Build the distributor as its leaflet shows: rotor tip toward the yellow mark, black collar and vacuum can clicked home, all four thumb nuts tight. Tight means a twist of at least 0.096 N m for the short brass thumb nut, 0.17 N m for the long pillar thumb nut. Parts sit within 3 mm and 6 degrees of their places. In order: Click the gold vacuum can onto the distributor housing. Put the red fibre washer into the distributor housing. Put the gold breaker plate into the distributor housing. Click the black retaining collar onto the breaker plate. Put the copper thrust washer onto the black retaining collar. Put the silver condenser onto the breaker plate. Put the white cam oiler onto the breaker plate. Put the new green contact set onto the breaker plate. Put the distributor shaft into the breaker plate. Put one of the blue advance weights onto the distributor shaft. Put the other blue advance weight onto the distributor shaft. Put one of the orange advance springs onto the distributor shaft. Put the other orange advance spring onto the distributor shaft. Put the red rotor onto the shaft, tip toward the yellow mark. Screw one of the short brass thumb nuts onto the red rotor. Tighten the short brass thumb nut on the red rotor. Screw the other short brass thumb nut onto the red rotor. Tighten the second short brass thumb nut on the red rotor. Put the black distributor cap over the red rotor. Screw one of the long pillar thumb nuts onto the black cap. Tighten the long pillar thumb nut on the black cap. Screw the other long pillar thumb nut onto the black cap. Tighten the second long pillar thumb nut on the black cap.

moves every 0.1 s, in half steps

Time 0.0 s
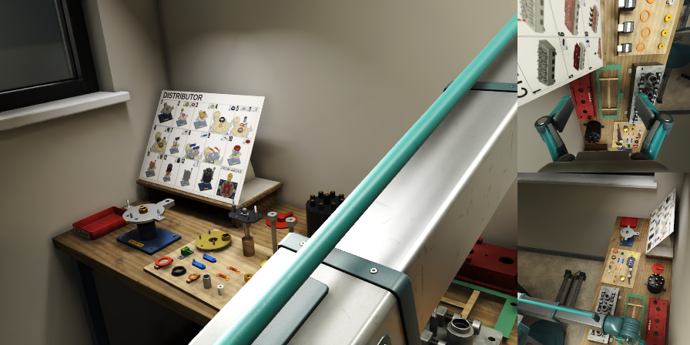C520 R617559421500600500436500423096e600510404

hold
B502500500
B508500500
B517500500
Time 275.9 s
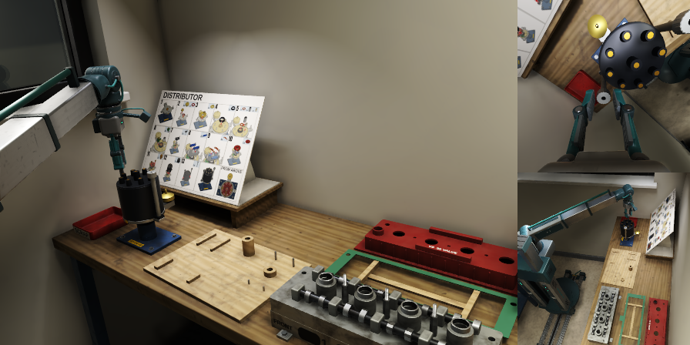C520 R397589545500600500522500402030e393537520

R500500500500336500500
R500500500500344500485
R500500500500378500500
R500500500500428500500
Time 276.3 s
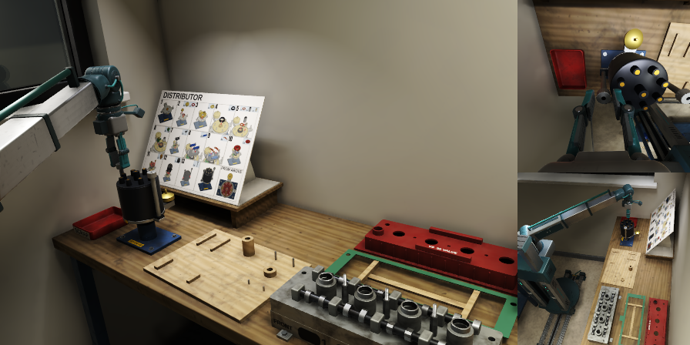C520 R397589545500600500584500445030e393537521

R500502500500508500500
R500502500500578500500
R500504500500628500500
R500504500500652500500
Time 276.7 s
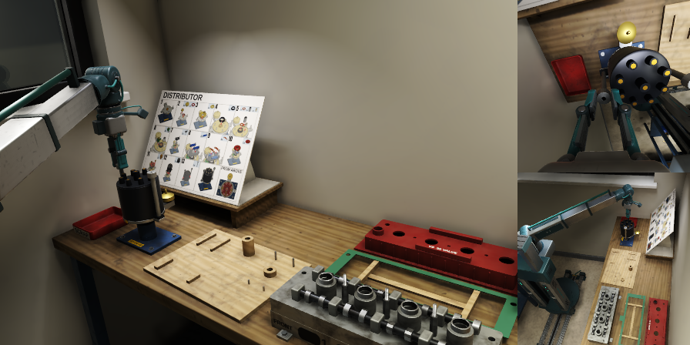C520 R397589545500600500559500419023e393537521

R500504500500660500500
R500504500500664500500
R500504500500664500500
R500504500500664500490
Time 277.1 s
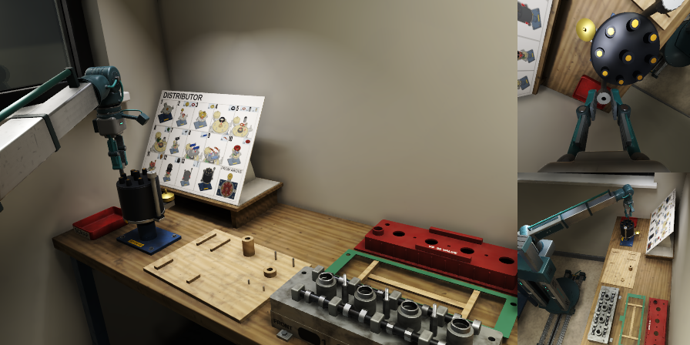C520 R397589545500600500476500403022e393537520

R500504500500664500500
R500504500500664500500
R500504500500666500500
R500504500500666500500
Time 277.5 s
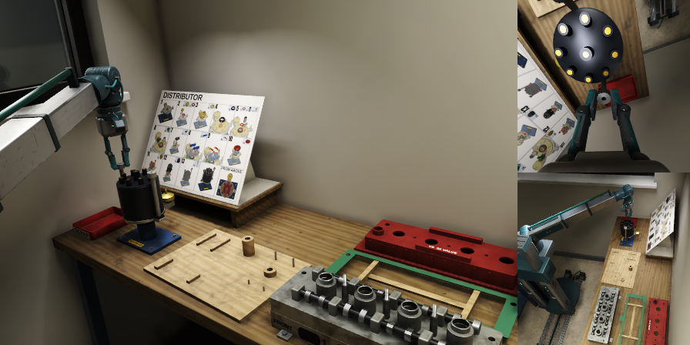C520 R397589545500600500410500456022e393537520

R500504500500666500500
R500504500500664500500
R500504500500664500500
R500504500500664500500
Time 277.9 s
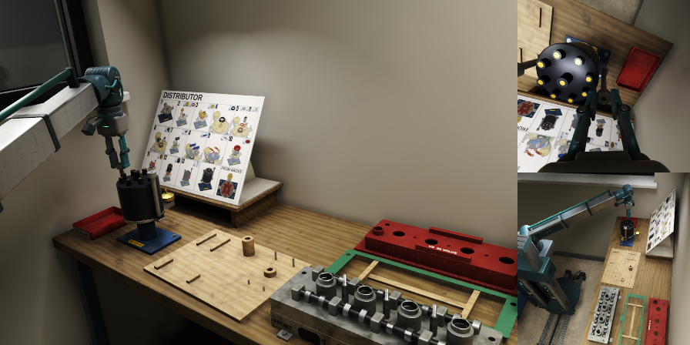C520 R397589545500600500409500542022e393537520

R500504500500664500500
R500504500500664500500
R500504500500664500500
R500504500500666500500
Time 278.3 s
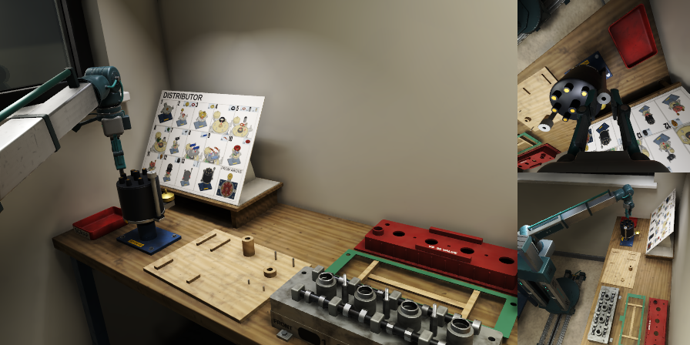C520 R397589545500600500474500597022e393537520

R500504500500666500500
R500504500500666500500
R500504500500664500500
R500504500500664500500
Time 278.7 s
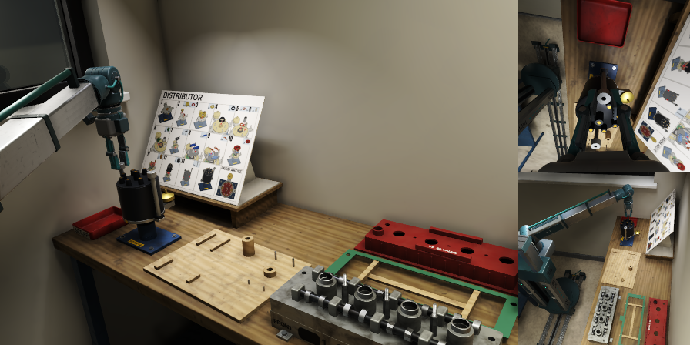C520 R397589545500600500558500581022e393538521

R500504500500664500500
R500504500500656500500
R500504500500616500500
R500504500500568500500
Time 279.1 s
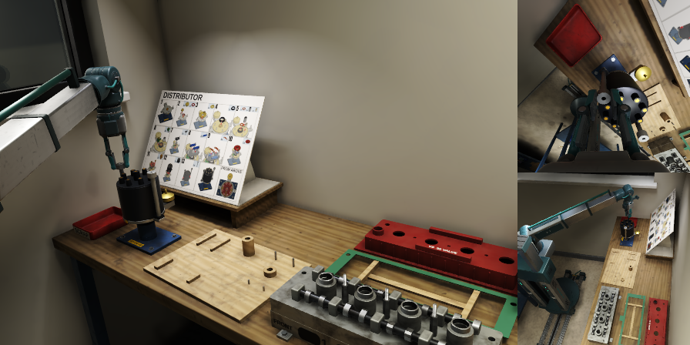C520 R397590545500600500598500519022e393538521

R500504500500530500500
hold
hold
hold
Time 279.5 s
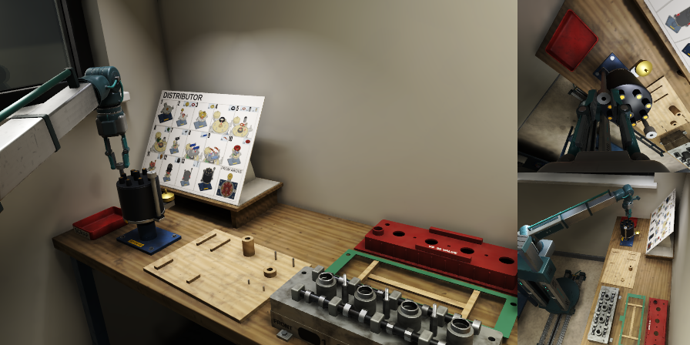C520 R397590545500600500599500511022e393538521

R500500500500452500510
R500500500500402500508
R500498500500362500500
R500498500500344500500
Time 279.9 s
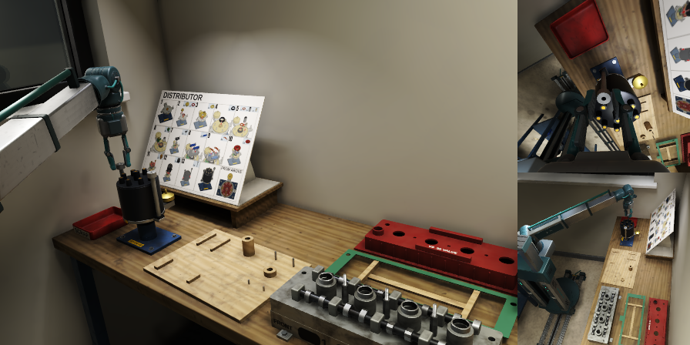C520 R397589545500600500583500555031e393538520

R500498500500340500500
R500500500500338500500
R500500500500338500500
R500500500500338500500
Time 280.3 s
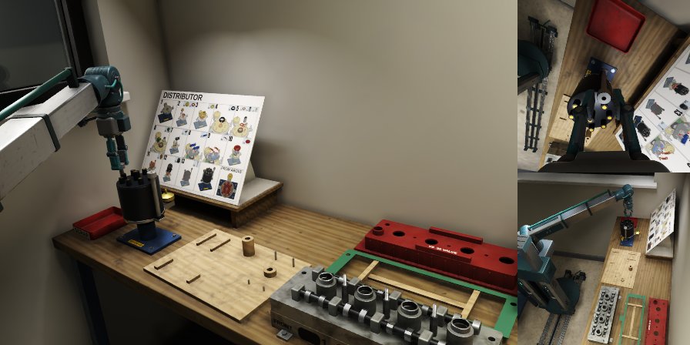C520 R397589545500600500512500599030e393537520

R500500500500338500500
R500500500500336500500
R500500500500336500500
R500500500500336500500
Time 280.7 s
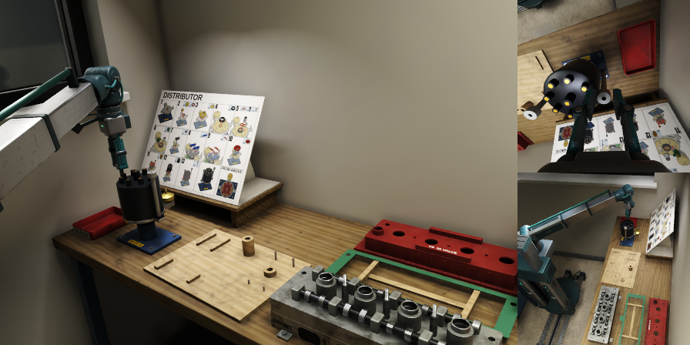C520 R397589545500600500432500573030e393537520

R500500500500338500500
R500500500500338500500
R500500500500338500500
R500500500500338500500
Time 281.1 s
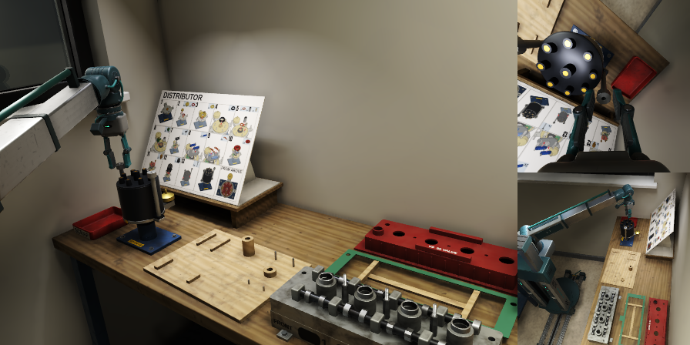C520 R397589545500600500400500495030e393537520

R500500500500338500500
R500500500500336500500
R500500500500336500500
R500500500500336500500
